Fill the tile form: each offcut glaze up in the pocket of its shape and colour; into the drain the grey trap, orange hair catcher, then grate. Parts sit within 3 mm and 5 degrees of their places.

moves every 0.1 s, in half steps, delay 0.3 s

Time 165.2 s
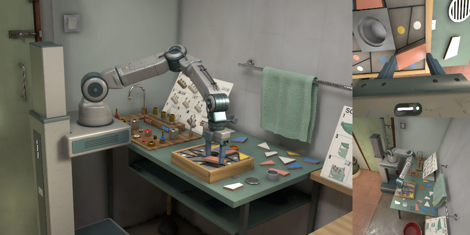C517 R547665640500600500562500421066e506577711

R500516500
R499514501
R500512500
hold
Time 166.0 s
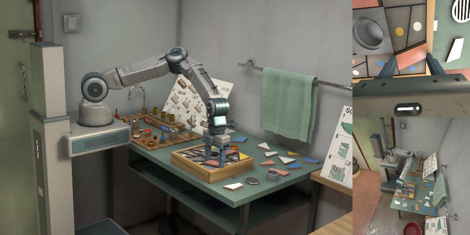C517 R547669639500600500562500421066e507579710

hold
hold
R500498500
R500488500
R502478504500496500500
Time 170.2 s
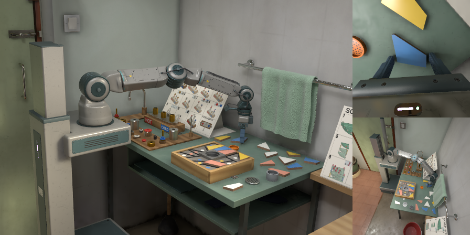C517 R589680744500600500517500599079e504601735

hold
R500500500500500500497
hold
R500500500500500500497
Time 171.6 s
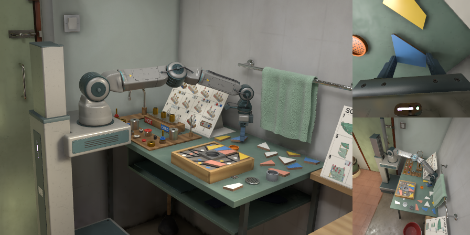C517 R589677743500600500516500599066e504599735

R432450406499426501500
R432454406499424501500
R432460403499422501500
R430468401499422501500e475420456
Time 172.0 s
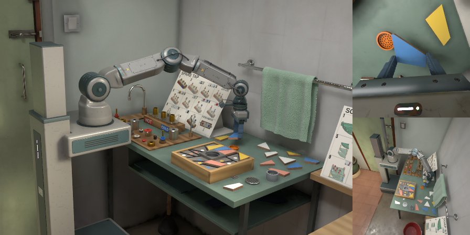C517 R580669729500600500479500598066e498580739

R432480400499422501500
R430492401499420501500
R430496399499420501500
R429498400499422501500
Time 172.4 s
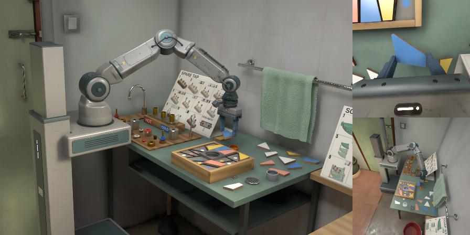C517 R566661709501600500430500572066e492560731

R429500400499422501500e482458427
R429504400499420501500e482464424
R430506401499420501500e481468417
R432506403500422500500e479474416
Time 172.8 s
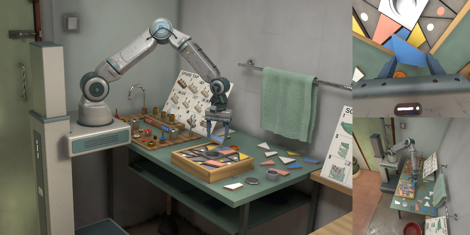C517 R551660687500600500402500522066e488547716

R439506415500432500500e478480420
R451508432499444501500e478484423
R468512455499464501500e487494440
R483516477500480500500e497502462
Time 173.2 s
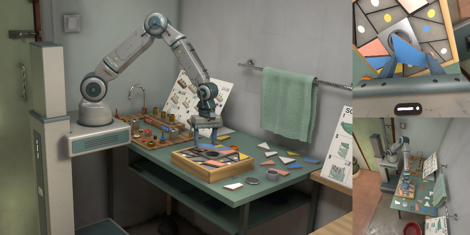C517 R536661666500600500407500465066e484540699

R493514493
hold
hold
hold
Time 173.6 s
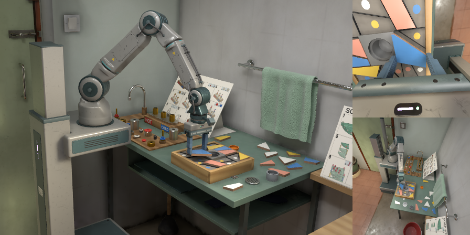C517 R529664655500600500421500439066e481538686

R500504500
R500508500e502504489
R499512499e502504483
R500510500e502504486
R500508500e501504487
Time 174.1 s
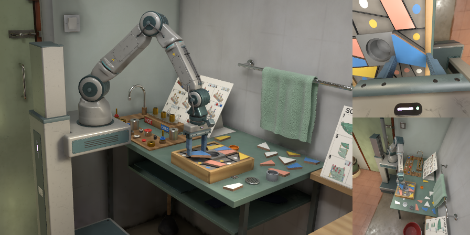C517 R529665655500600500421500438066e481539686

R501506501e499502489
Re500502494
hold
hold
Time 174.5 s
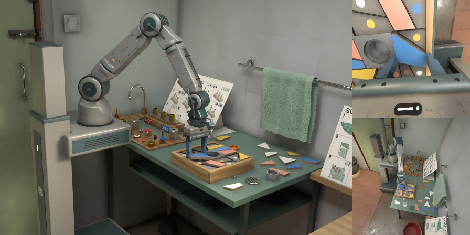C517 R529667655500600500421500438066e482540683

hold
R499500499500500500506
hold
hold
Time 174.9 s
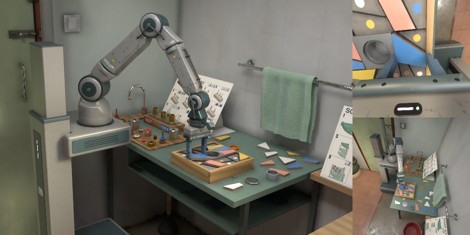C517 R529668655500600500421500438066e482540682

hold
R500498500
R500488500
R502478507501502501500e486488498
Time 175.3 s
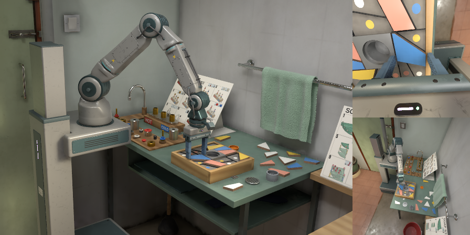C517 R529668655500600500421500438072e482540682

R511480532506514503500e492492503
R524486560510526507460e506500517
R537490590516538509460e516508530
R545490608519546509460
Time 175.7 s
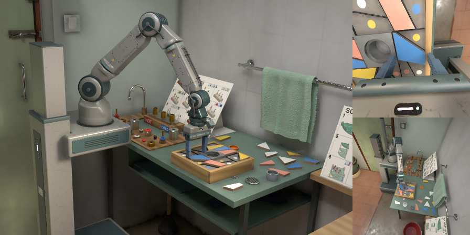C517 R529665655500600500421500439072e480539682

R547492618522548509461
R547494618523550507500
R547498618524550503500
R547500618524550500500
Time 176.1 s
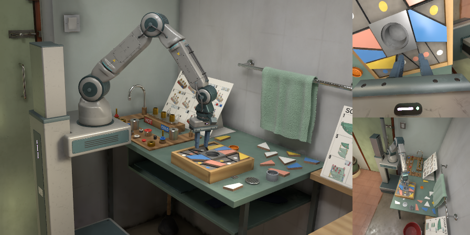C517 R537662676495599513406500465016e483541689

R545506617524550500500
R547514615524550497500e515514525
R545524614524548495500
R542534611522546493500
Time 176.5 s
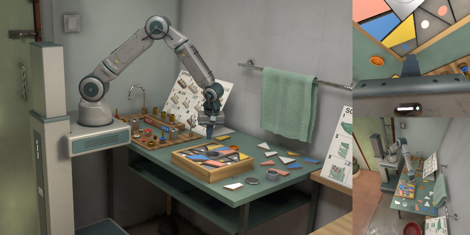C517 R545662698499596529400500497000e486542693

R542540603519544491500
R538538594517540491500
R538530580510524495500
R536524565503510497500
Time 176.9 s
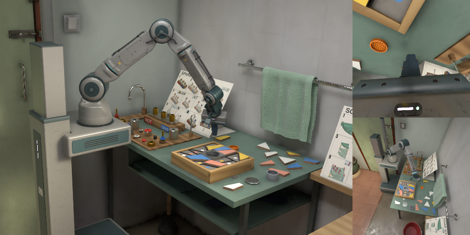C517 R555668726516589543407499536000e491548697

R529516548
R517508532
R509502514
hold
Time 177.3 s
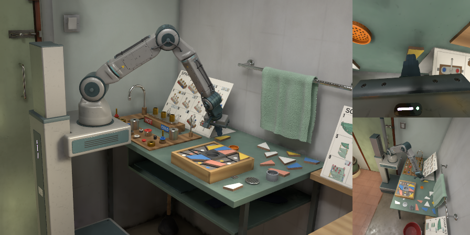C517 R563674742525585545413500550000e496555702

hold
hold
R503508506
R508516512
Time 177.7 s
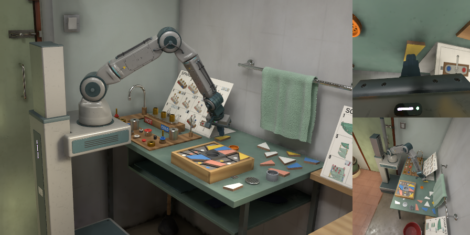C517 R565675745526585545413500550000e496556704

R506518511
R500514503
R491508486
R483506471e498494479
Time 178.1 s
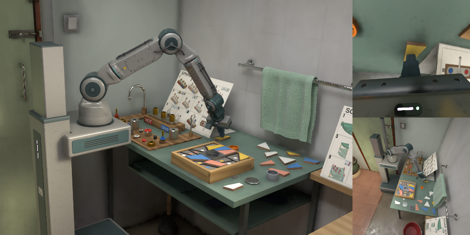C517 R566677747526585545413500550000e497558704

R475506456
R469506448
R471506449
R477504460
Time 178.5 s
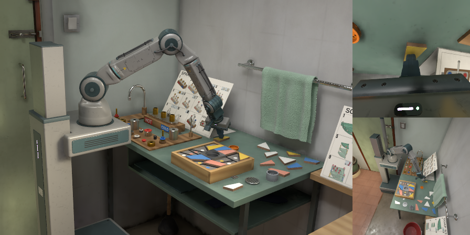C517 R563678742526585546413500549000e497557700

R485494478
R494484492497500503540
R500484500486506509540
R503492506475514515526
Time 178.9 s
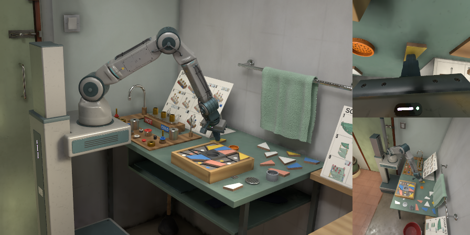C517 R559678734526585545413500550000e496555693

R505498510467520524500e482500648
R506498508460524529500e480520655
R506498505460524529500e483538641
R504498504466522526500e490548612
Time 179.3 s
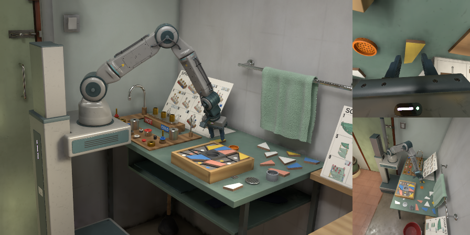C517 R558675734522592533417499555045e493552705

R504500501476516521500
R503502500484512515500
R501504499489506509500
hold
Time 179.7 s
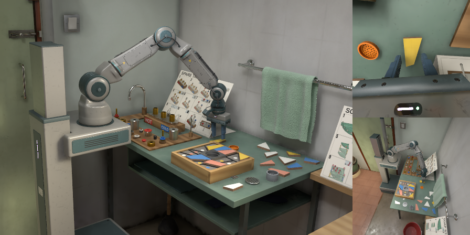C517 R559675736505600506427500568045e490558734

hold
hold
R501510501
R503520506500502500500
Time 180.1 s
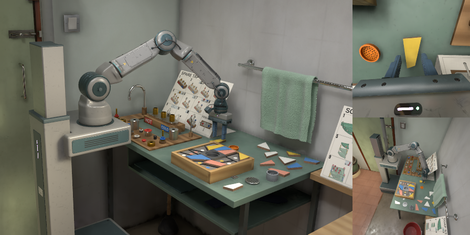C517 R560676735500600499429500571045e490564739

R502522504
R500516503
R499508499
R501504499501500499496
hold
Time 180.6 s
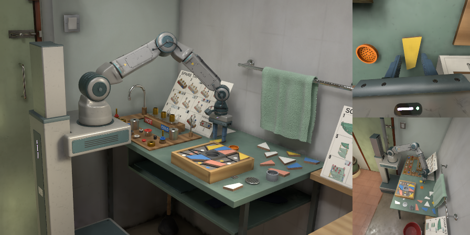C517 R560679736500600499430500571045e492566740

R500500500500500500496
hold
R500500500500500500496
hold
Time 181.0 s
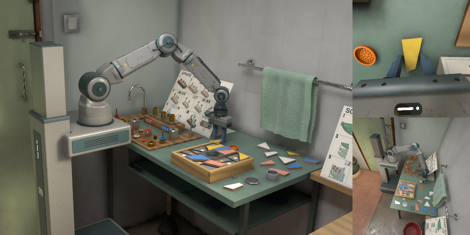C517 R560680736500600500430500571041e492566739

R500500500500500500496
hold
R500498500500500500496
R500486500
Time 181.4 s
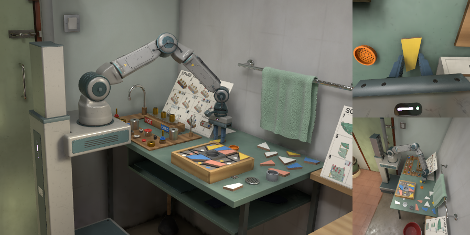C517 R560680736500600500430500571032e492566740

R498472496500504500500
R498466479500522500500
R497464456500546500500
R494458435500570500500
R492452423500584500500
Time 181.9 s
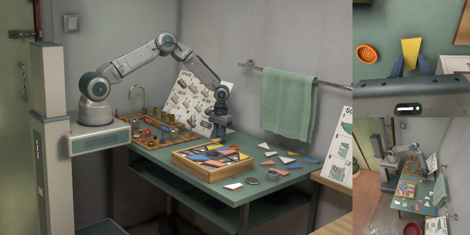C517 R560677736500600500431500572031e491564739

R493448418500590500500e490480491
R493450415500592500500e493486493
R492464417500592500500
R493478415500592500500
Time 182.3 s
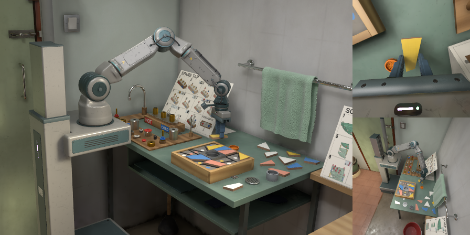C517 R559667721500600500478500598031e488558736

R492490414500594500500
R492494414500594500500
R492496414500594500500e521520486
R493498415500594500500e522524485
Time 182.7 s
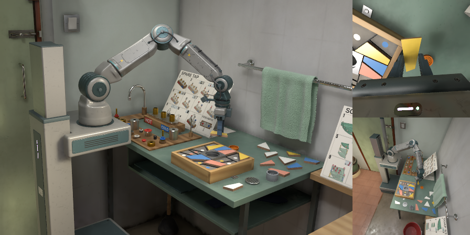C517 R558660706500600500537500593031e489557735

R493500415499594499500e523524480
R492502414499592499500e524526476
R492504414500592500500e527528470
R492506414500594500500e528532469
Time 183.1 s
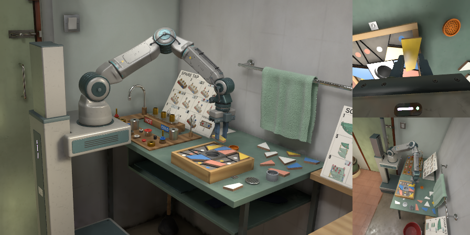C517 R557660685500600500592500539031e494562730

R493506415500594497500e528532466
R492506417500592497500e525532463
R494506427499580499500
R494508441500566500500
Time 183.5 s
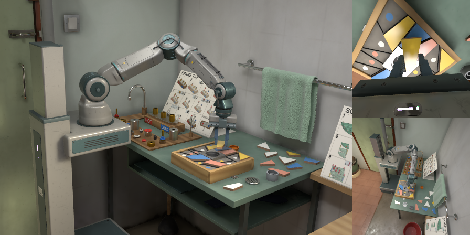C517 R555660669499600500598501480031e498567725

R497514462500544500500
R496518478500524500500
R500512492
hold
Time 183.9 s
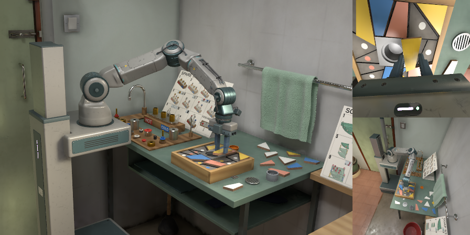C517 R554662654500600500570500429031e503573718

hold
R499500501500500500500
hold
R501506501
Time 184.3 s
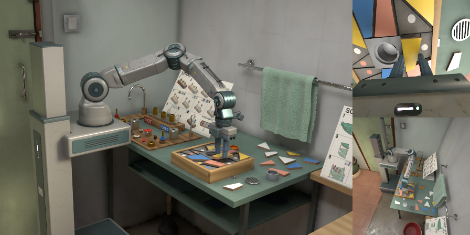C517 R554664651500600500562500422031e505575715

R501510501500502500500
R501512501
R499510501
R500508500
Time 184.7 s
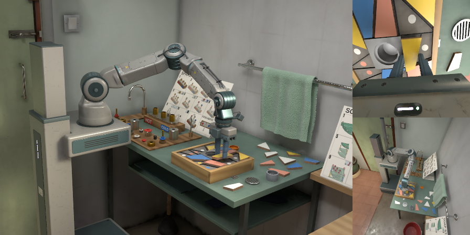C517 R554665651500600500562500421031e505575716

R500506500
hold
hold
hold
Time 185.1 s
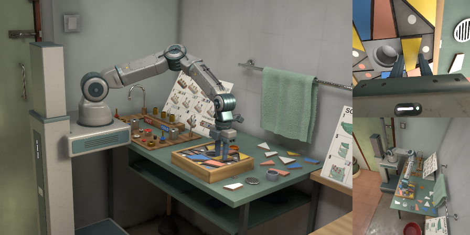C517 R554668651500600500561500421031e505577715

R500500500500500500510
R500500500500500500506
hold
hold
R500494500
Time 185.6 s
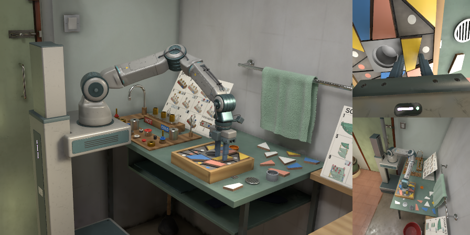C517 R554668651500600500561500421042e505577715

R500482500
R495464506500492500500
R490444517500476500500e483464519
R480430533500456500500
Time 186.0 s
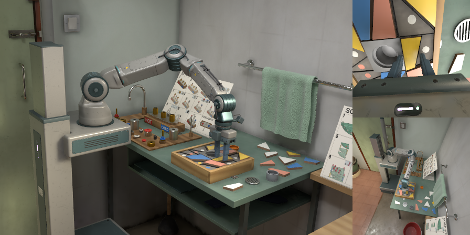C517 R554667651500600500561500421037e505576715

R466426553500436500500
R455436570500424500500
R447454582499418501500
R445470588500414503500e430432550
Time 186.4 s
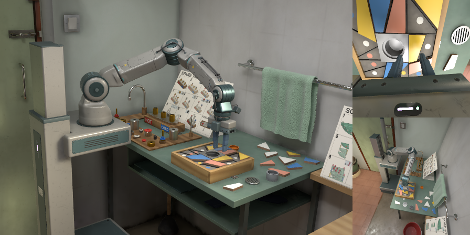C517 R552657654500600500574500433037e501569719

R443476589500412503500
R443478589500412503500
R443478589499414501500
R443480589500414500500
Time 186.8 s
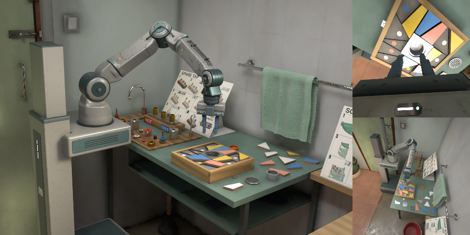C517 R541646671501600500599499485037e487552729

R442484591501414501500e416442510
R442488591500414503500
R443494592499416501500
R442496593499416501500
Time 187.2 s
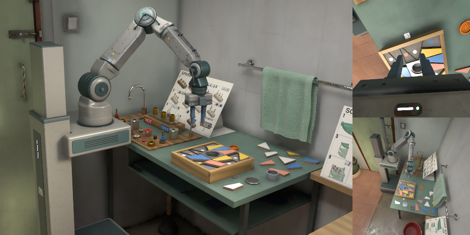C517 R529642690501600500588499548037e469537734

R441498592500416503500
R442498593501416501500
R442498593501416501500
R442496591500418500500
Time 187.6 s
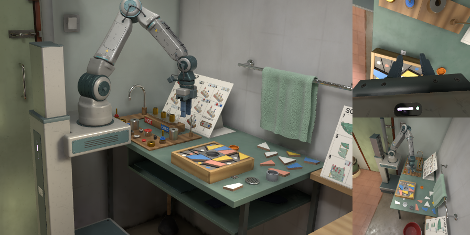C517 R516640709501600499542500591037e452527734

R446498583500424500500e457484488
R457498569501438501500
R467500551500454503500
R480498531500470500500
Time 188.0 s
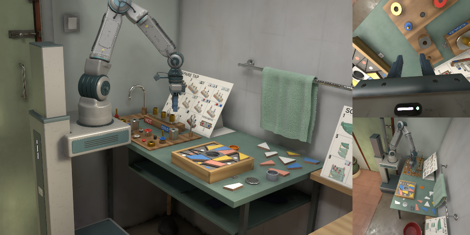C517 R503640728501600500482500598037e439520729

R491500513
hold
hold
hold
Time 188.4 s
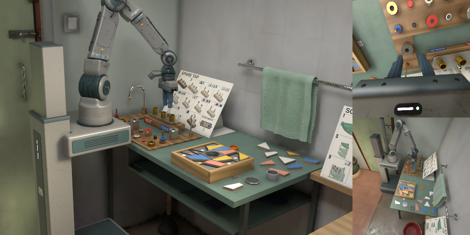C517 R495639740501600500446501584037e434519727

R500498500 B496500499
B485500495
B469500489
B455501482
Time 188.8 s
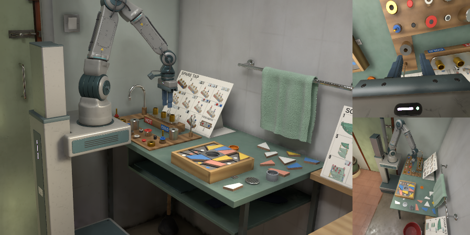C517 R495639740501600500447500585037e434519727

B446501478
B443501477
R500500500 B445501480
B452501481
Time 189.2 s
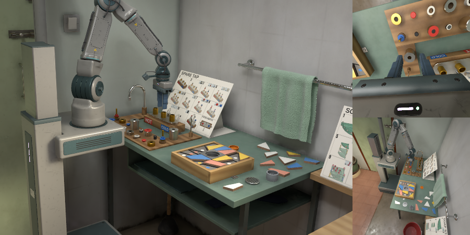C517 R488639731500600500449500586037e426519720

B464501486
B479500493
B493500498
B501500495
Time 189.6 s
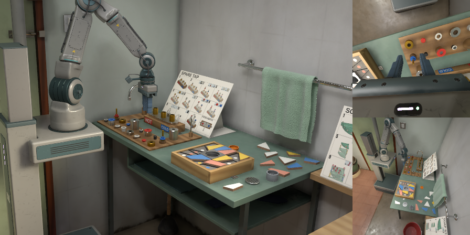C517 R471639711501600500455500589037e409519704

B503500487
B503500478
B503500470
B503500463
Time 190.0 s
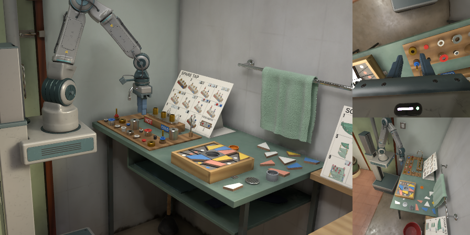C517 R468639707501600500456500590037e405519701

R501500499 B504500456
B505500449
B505500443
B506500438
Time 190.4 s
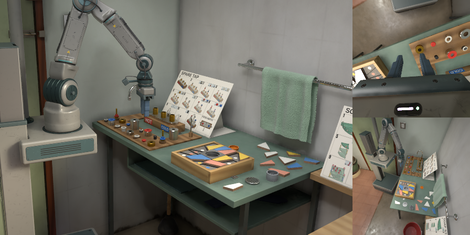C517 R472639700501600500464500593037e409519699

R499500499 B506500433
B507500428
B507500423
B508500420
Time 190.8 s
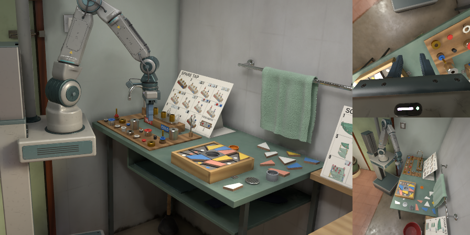C517 R478639684501600500479500598037e416519693

R501500499 B508500417
B508499415
B508499413
B509499413
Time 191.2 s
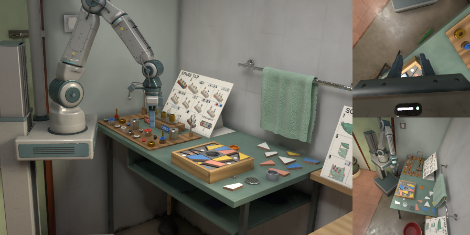C517 R482639659500600500504500600037e426519682

B509499413
B508499413
B508499415
B508499417
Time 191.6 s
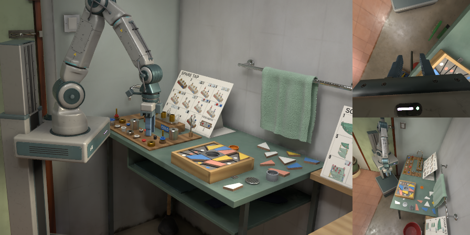C517 R481639633500600500529500596037e431519669

B508499421
B507499424
B507499429
B507500433
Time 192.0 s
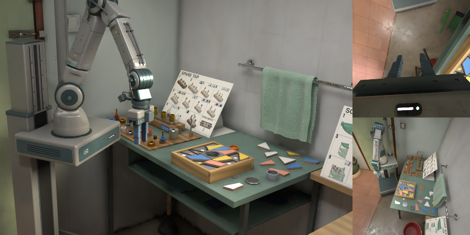C517 R472639609500600500552500586037e433519656

B506500439
B505500444
B505500450
R501500501 B504500457
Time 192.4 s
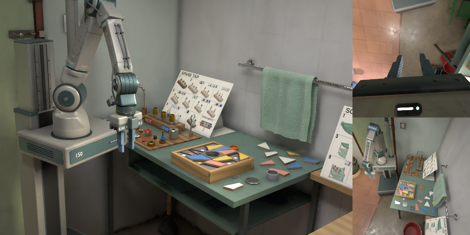C517 R462639593500600500566500575037e433519648

R501500501 B503500465
B503500472
B502500479
B501500486
